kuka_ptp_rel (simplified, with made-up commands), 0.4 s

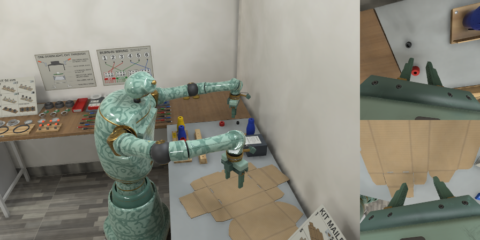R joints 124 37 -108 62 -110 112 -61, 639 -320 181, 1 0 -100, 73 -68 0, 66. L joints 92 49 -63 65 122 -129 -131, 612 423 93, -2 -1 -100, -17 -99 1, 33. Torso joints 209. Base. Camera 655 -1305 1045, -20 85 -49, 98 20 -6

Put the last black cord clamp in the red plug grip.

R: PTP_REL {A1 0.03, A2 0.05, A3 0.01, A4 0.10, A5 -0.01, A6 0.00, A7 0.05}
L: PTP_REL {A1 -1.87, A2 -5.00, A3 1.38, A4 -15.46, A5 -10.17, A6 8.82, A7 -3.09}
